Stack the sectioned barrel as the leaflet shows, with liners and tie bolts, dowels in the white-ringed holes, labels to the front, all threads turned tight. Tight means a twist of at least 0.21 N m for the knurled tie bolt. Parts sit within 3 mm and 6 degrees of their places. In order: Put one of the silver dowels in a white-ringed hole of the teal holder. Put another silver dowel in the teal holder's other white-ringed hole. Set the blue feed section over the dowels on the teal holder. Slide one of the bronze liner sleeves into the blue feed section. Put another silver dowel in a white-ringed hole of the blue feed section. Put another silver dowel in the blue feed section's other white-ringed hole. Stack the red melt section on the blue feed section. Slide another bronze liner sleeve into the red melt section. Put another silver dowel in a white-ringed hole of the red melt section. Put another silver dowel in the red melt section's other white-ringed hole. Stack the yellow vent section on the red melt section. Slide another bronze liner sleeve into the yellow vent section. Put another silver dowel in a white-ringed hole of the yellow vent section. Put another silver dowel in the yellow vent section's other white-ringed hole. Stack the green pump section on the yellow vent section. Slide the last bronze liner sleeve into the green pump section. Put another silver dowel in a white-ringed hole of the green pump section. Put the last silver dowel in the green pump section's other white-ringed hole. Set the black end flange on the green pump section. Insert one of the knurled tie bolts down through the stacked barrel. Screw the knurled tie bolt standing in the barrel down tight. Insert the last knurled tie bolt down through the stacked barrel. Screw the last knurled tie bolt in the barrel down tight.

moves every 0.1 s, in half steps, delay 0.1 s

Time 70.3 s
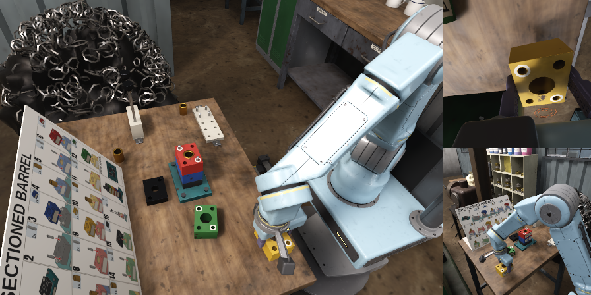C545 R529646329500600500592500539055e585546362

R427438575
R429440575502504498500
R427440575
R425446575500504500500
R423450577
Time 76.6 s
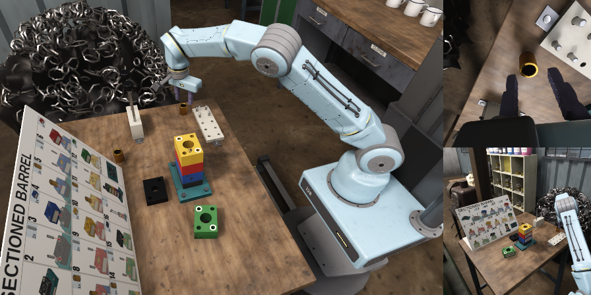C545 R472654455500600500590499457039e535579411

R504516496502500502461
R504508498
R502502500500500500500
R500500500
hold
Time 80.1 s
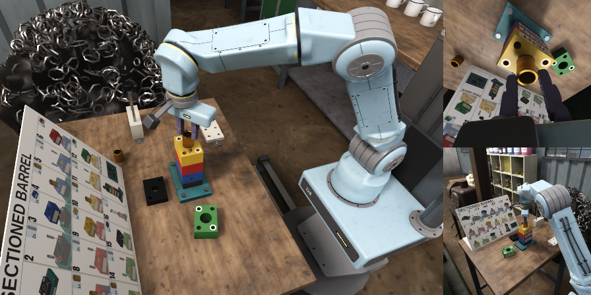C545 R484621379500600500591500457026e563553371

R500510500
R500510500
R500510500
R500510500
R500512500
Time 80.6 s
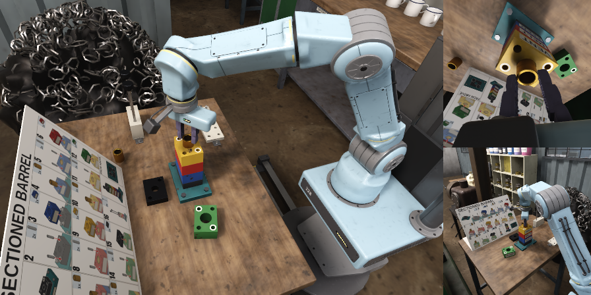C545 R484624379500600500591500457026e563554371

R500510500
R500510500
R500512500
R500512500
R500508500
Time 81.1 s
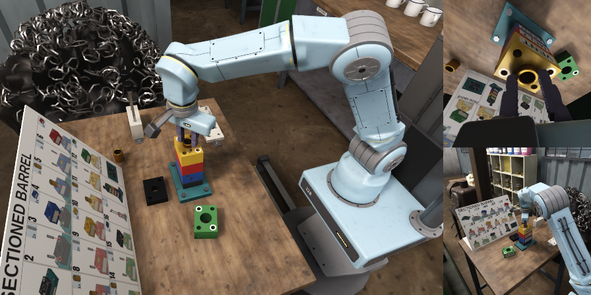C545 R484627379500600500591500458026e562554370

hold
hold
R500500500500500500510
R500500500500500500506
hold
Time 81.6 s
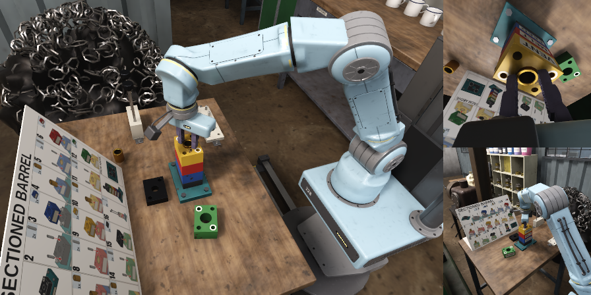C545 R484628379500600500591500458033e562555370

hold
hold
R498492500
R496478502
R499474526
R505480564
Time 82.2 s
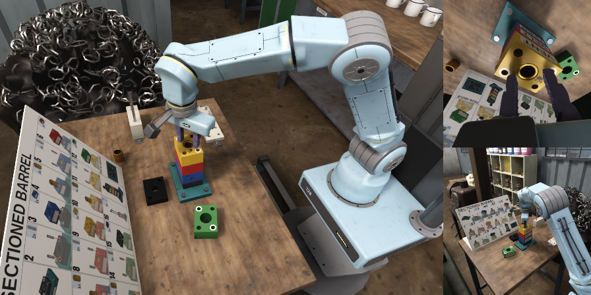C545 R483625380500600500591500458033e562554372

R508502592
R509528609500500500485
R509548613
R509556613
R509560611
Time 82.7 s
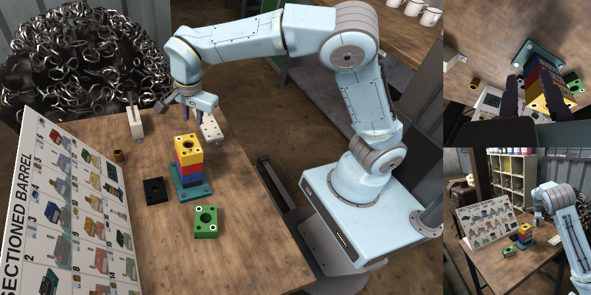C545 R486631407500600500591500458018e558555383

R511564613
R511562611
R511560609
R508560598
R506558582
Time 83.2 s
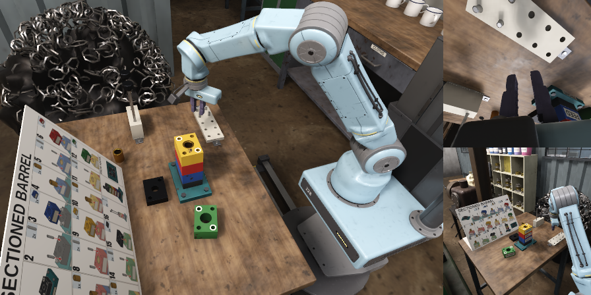C545 R488646434500600500591500458018e550560395

R506556552
R503550520
R500536502
R500516500
hold
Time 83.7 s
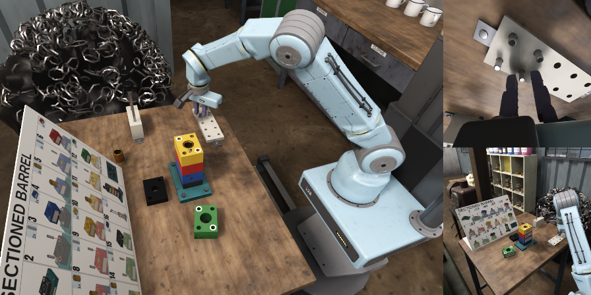C545 R489660446500600500591500458018e544567402

hold
hold
R502498498
R504498498500500500482
hold
R502500500
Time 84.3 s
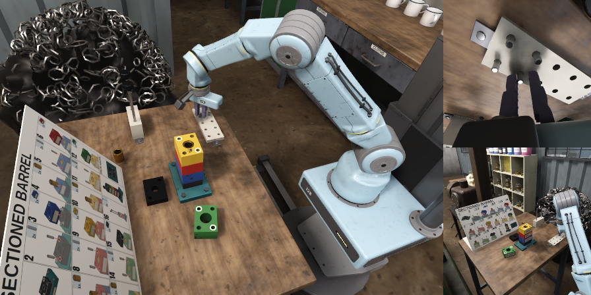C545 R490660446500600500590500457007e544567402

hold
hold
hold
R500498500
R500484500
R500468496
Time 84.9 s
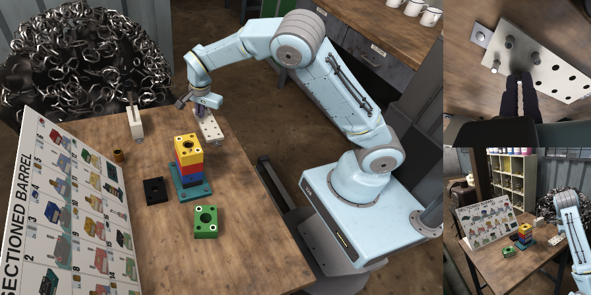C545 R490660446500600500590500457006e545566402

R501450472500494500500
R500436444500486500500e539462476
R502426420500482500500e548454464
R504424408500478500500
R504424400500478498500
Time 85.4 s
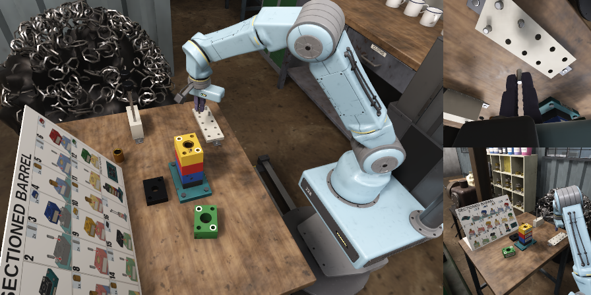C545 R490646436499600500594501465006e553559397

R504422400500478498500
R503424398500478500500
R503432396498478500500
R503450390498478500500
R503466382500476500500
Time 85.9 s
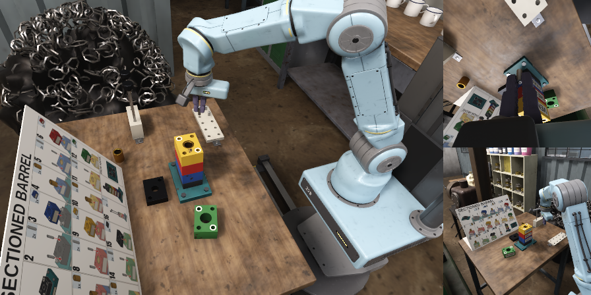C545 R491624405500600500599500488006e568548384

R503484378500478500500
R503498382500480500500
R502510408500484500500
R503514436500488500500
R501510470
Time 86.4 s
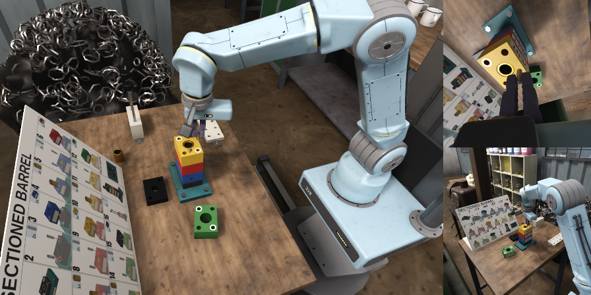C545 R492622376500600500600500507006e571548375

hold
hold
hold
hold
R500502500
R500504498
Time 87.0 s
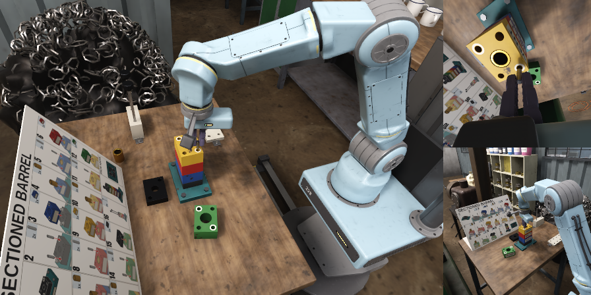C545 R492623373500600500600500508006e571548375

R500508498
R500510500
R500512500
R500512500
R500510500
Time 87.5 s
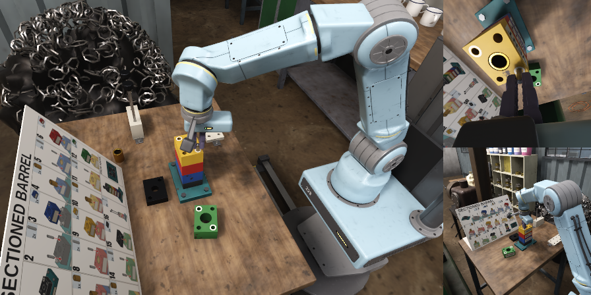C545 R492625373500600500600500508006e570548374

R500510500
R500510500
R500508500
R500502500
hold
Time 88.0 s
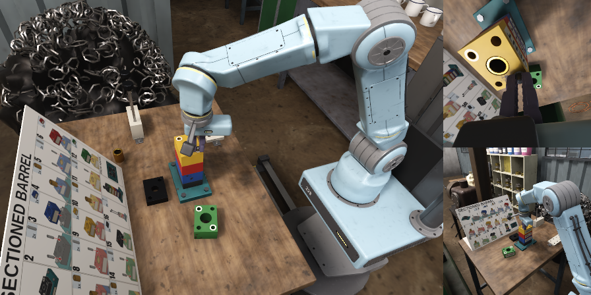C545 R492628373500600500600500508006e569549374

hold
R500500500500500500510
R500500500500500500507
hold
hold
R498490500
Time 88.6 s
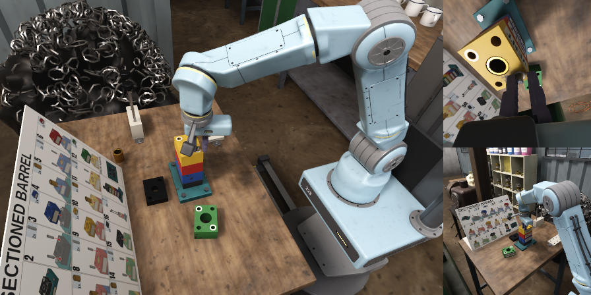C545 R492628373500600500600500508013e569549374

R496472500
R497466520
R502474554
R504496584500500500504
R508520600
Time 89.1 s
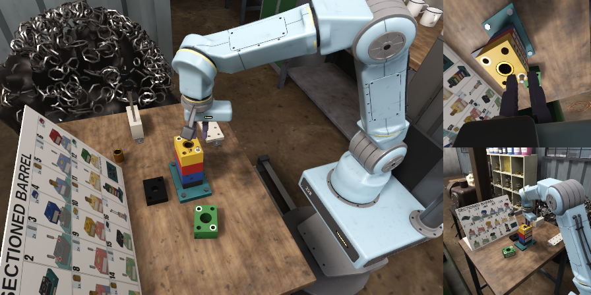C545 R492622384500600500600500508016e571547378

R507538610
R507550610
R507554604
R507556608
R507552608
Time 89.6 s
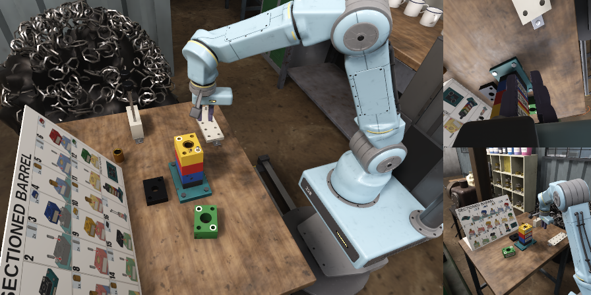C545 R494635413500600500600500508017e565550389

R507554606
R507554606
R507554604500500498500
R508554598
R505550578
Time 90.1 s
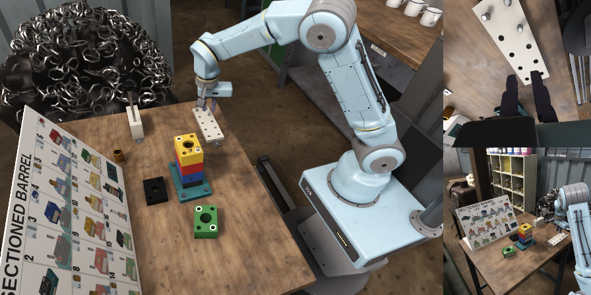C545 R496649439501600500600499508017e556556400

R504548552
R501548522
R500538504
R500518498
hold
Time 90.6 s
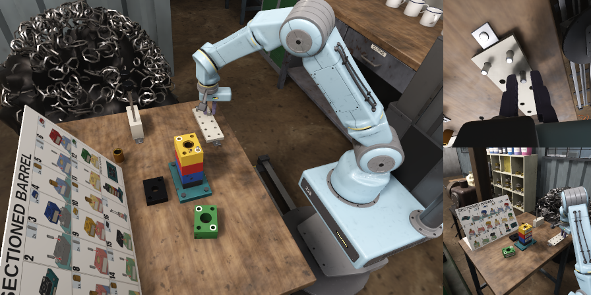C545 R497660449501600500600500508017e550562408

hold
R500500500
R502500500
R506500500
R506500500500500502482
hold
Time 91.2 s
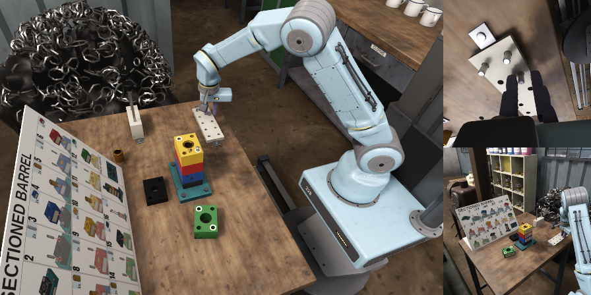C545 R498660449500600500600500508017e550562408

hold
hold
hold
hold
R500492500
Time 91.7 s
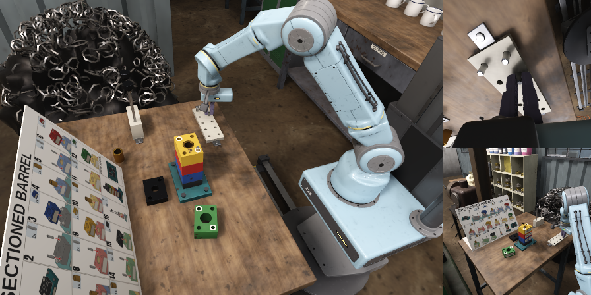C545 R498660449500600500600500508006e550562408

R500476500
R497460486
R490450460
R481444433
R478442415
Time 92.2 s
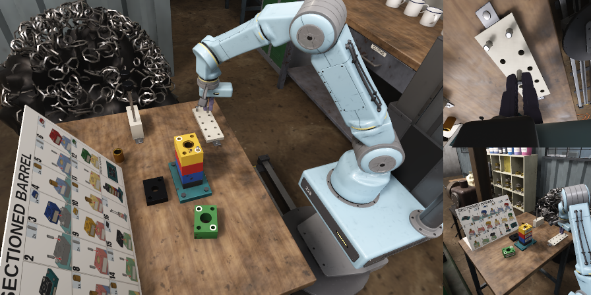C545 R496649440499600500600501508006e555557402

R474440407
R474440403
R474440403
R474440405
R472440401
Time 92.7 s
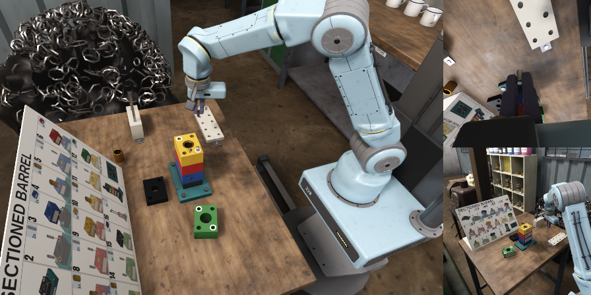C545 R489634417500600500600500508006e560553391

R474444403
R474450401
R473462397
R474482409
R481504435
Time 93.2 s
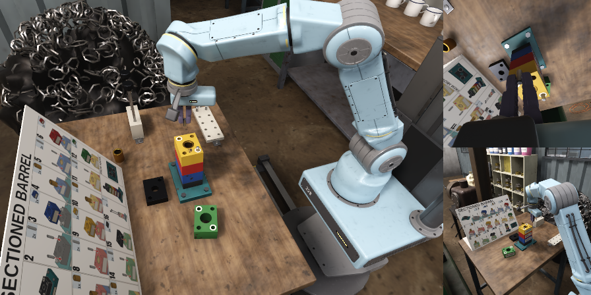C545 R482621390500600500600500508006e561553380

R490512464
R497508486
R500502498
hold
hold
hold
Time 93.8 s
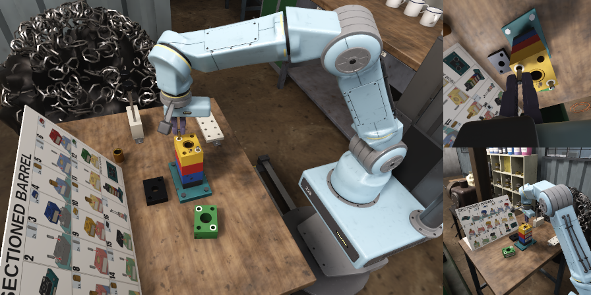C545 R480623383500600500600500508006e560554376

R500504500
R500508500
R498510500
R498510500
R500512500
R500512500
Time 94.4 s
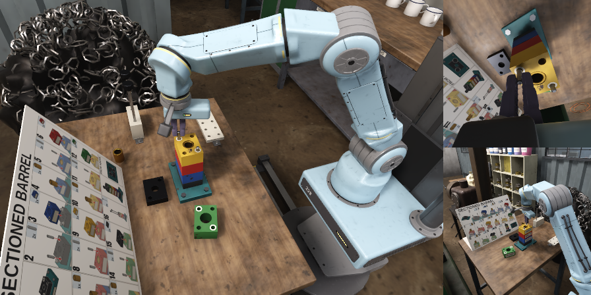C545 R480625383500600500600500508006e559555376

R500510500
R500512500
hold
R500504500
hold
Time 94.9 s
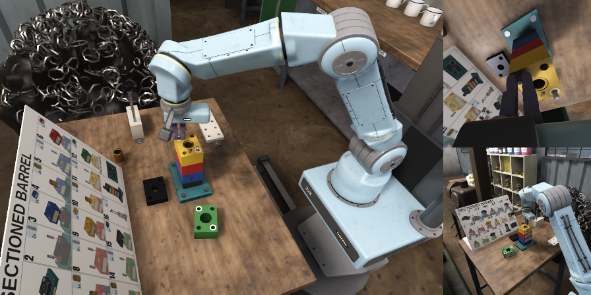C545 R480628383500600500600500508006e559555376

hold
R500500500500500500510
R500500500500500500507
hold
hold
R500496500
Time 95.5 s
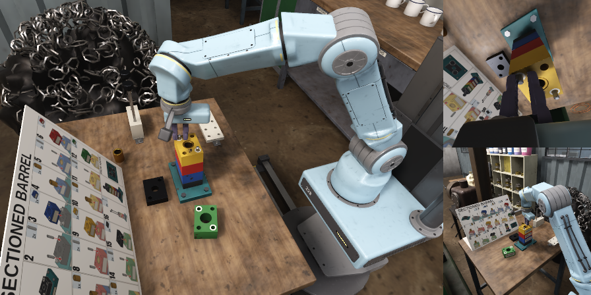C545 R480628383500600500600500508014e559555376

R498480500
R498466492
R510470460
R523484425500500500540
R532510403500502500540
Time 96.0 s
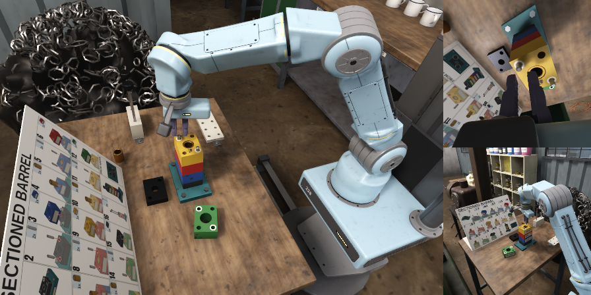C545 R480622379500600500600500508014e560554375

R535536397500502500540
R530566405500502498540
R526586419
R523594429
R523590435
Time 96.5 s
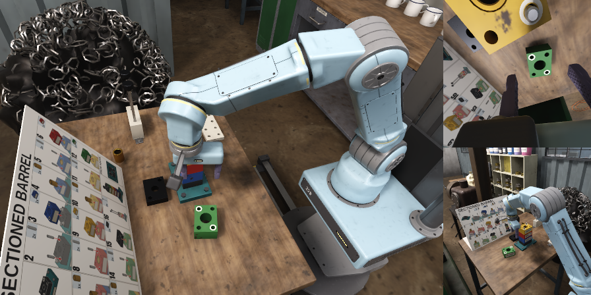C545 R489635354500600500600500506068e564555363

R516574451498502500500
R509552470
R505526488
hold
hold
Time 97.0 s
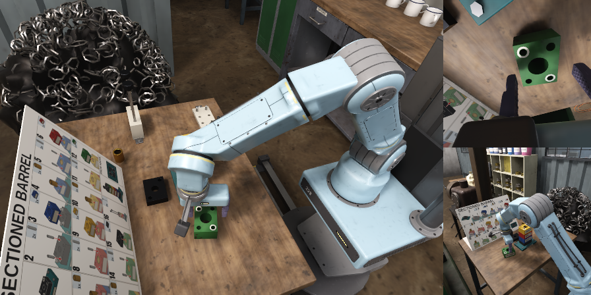C545 R493652343500600500600500505068e562560356

hold
R500514500
R500528500500502502500e490508500
R502540500e486512499
R506542502500500500460
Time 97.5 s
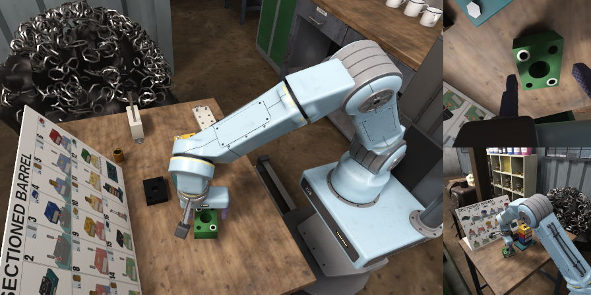C545 R493655343500600500600500505068e561561356

R504530500500500500460
R502510500500500500460
R500500500500500500460
R500500500500500500490
R500500500500500500490
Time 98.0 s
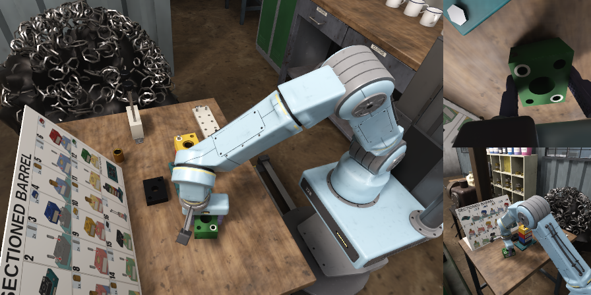C545 R493661343500600500600500505056e559563355

R500496500500500500490
R500486500
R500468502
R498438510500496500500
R493410520500490500500
